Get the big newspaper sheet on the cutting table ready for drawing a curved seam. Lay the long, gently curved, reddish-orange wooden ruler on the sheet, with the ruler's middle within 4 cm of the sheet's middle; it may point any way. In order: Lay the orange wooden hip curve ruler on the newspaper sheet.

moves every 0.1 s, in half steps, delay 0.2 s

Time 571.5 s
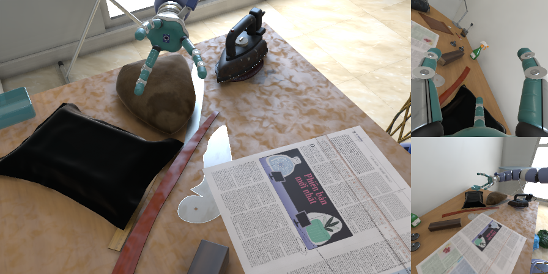C546 R472633429492507401402482507142t500418647i571541647m429541647e542617509

R503498500
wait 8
R504500498502500501500t500501500i499500500m501500500
R504510495506502502500t500504501i495497502m505497502
R503524490512504504500t500513504i483490505m517490505
R506542482520506507500t500509500i492495500m508495500
R505558476527508507500t500504501i495497501m505497501
R507570473533512509500t500512502i484491502m516491502
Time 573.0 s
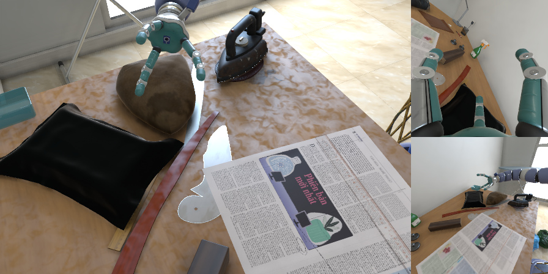C546 R471636428490511401402480507128t500426649i561535650m439535650e544617506

R506578472536514512500t500503498i498499497m502499497
R505582469538514513500t500505497i499499496m501499496
R507586468540514512500t500504497i502501496m498501496
R505586469540516512500t500508499i494496499m506496499
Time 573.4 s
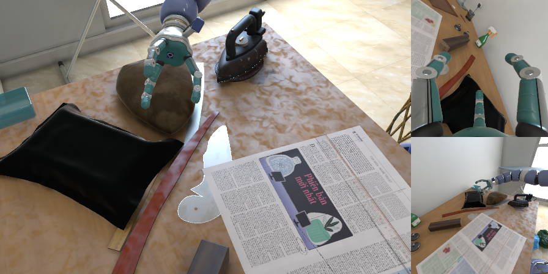C546 R472646425485525404404475508106t500435650i551529650m449529650e548618499

R507588468540516512500t500510500i490494500m510494500
R507582468539514511500t500510500i490494500m510494500
R507574470534512511500t500508500i490495500m510495500
R505560476528512509500i490494496m510494496
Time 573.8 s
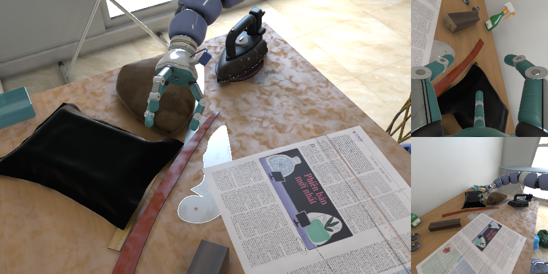C546 R472663419475546415406466509094t500444647i547527647m453527647e556621488

R506546482522510507500t500505500i489494493m510494493
R504528491t500506500i489494488m511494488
R504512495508504503500t500511493i491495489m510495489
Rt500512490i497498494m504498494
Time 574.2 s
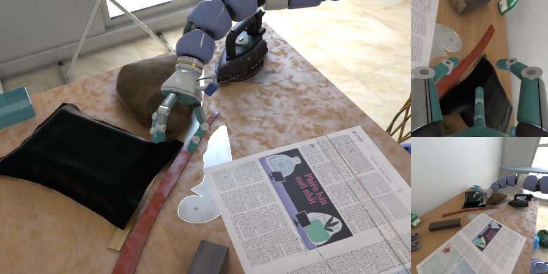C546 R472673416469557424408461508069t500451647i534519642m466520642e559622482

Rt500512488i497499497m503498497
R503498500t500512494i494497497m505497497
Rt500512499i486492492m514492492
Rt500497503i501500500m499500500
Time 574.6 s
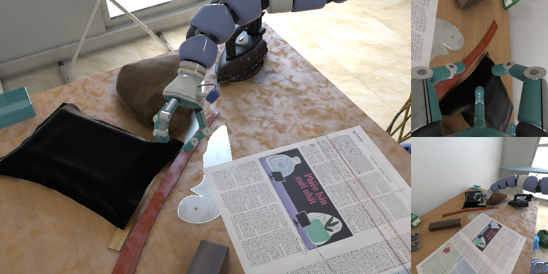C546 R472674415467559426409460508049t500466636i527516633m473516633e560622481

Rt500497497i504502502m496502502
R503498500t500498497i504502503m496502503
Rt500500497i503502501m497502501
R504498498t500500499
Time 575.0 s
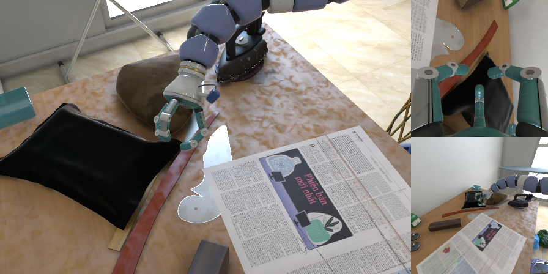C546 R472674415467559426409460508042t500469635i524514632m476514632e560622481

hold
hold
hold
R502508497507500498500
R500518493515500493500
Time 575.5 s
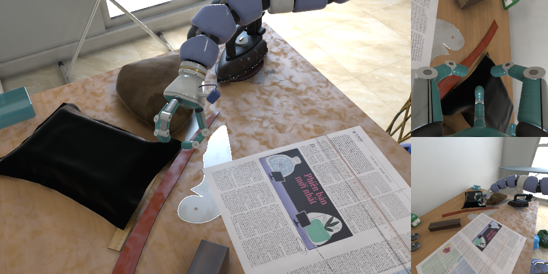C546 R473674415467559426409460508045t500469633i526515632m474515632e560622481

R498534489526500489500
R496544485532500487500
R495552484539500484500
R494554481540500482500
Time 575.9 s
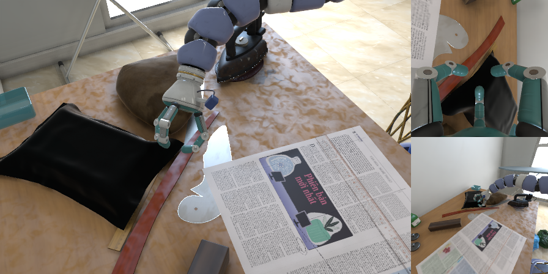C546 R472680414471568433407464504045t500469633i526515632m474515632e556620479

R496552485539500484500e425452480
R498548486536500485500e424454479
R499538492531500488500
R498526493523500492500
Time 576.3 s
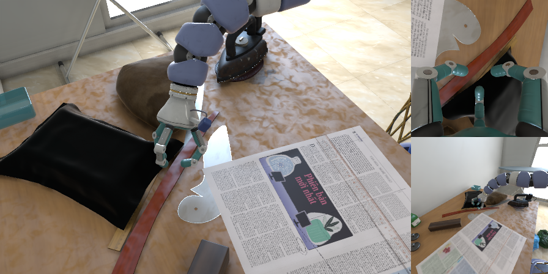C546 R471688412477582447404472498045t500469633i526515632m474515632e548616476

R500516497514500495500
hold
hold
hold
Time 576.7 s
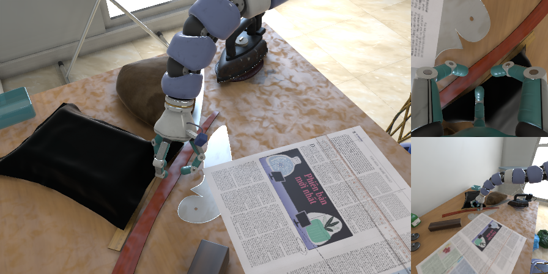C546 R471693411481589458403477495045t500469633i526515632m474515632e539610474

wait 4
R502498497
hold
hold
hold
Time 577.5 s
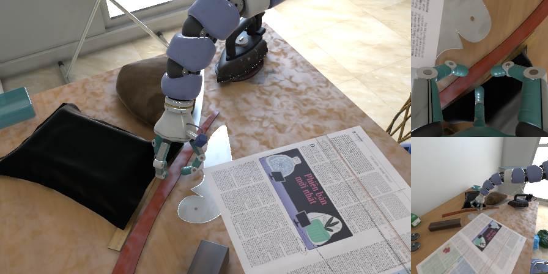C546 R471693411481589458403477494045t500469633i526515632m474515632e538610474

R503504500
R502510501
R502514501
R500514500
R500514500
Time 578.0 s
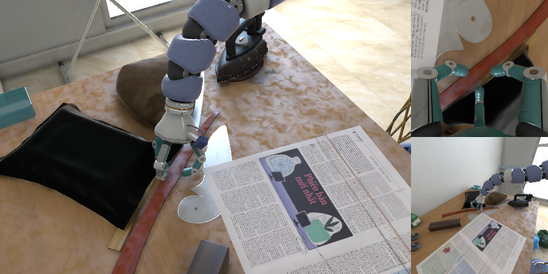C546 R471695411481589458403477494045t500469633i526515632m474515632e538610474

R502514501
R506510499
R510506497
R511502496
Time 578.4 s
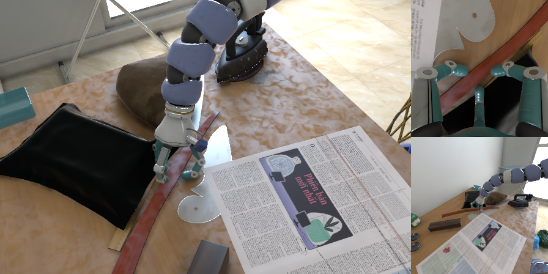C546 R471697411481589458403477494045t500469633i526515632m474515632e536609475

R511500496t500504500i495497501m505497501
R511500498t500510500i491495501m509494501
R510500500t500506500i494497500m506496500
R506500502t500504500i495497500m505497500
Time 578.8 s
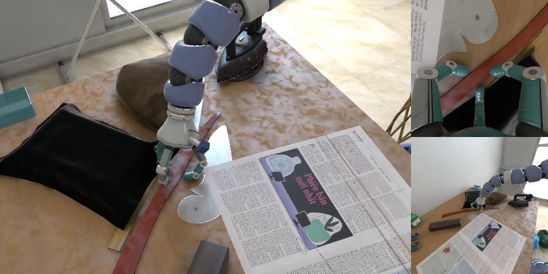C546 R472698410481589458403477494037t500473633i523513633m477514633e537611474

Rt500501498i498498498m504496497
Rt500504497i495497496m508493495
Rt500507496i492495495m511491493
Rt500508496m511491493
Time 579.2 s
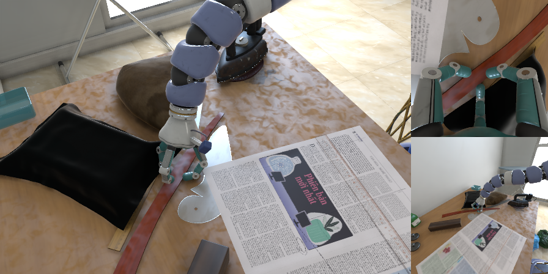C546 R473698411481589458403477494032t500475633i518510631m479515634e538611474

hold
Rt500509496i497499499m510490493
Rm510489493
hold
hold
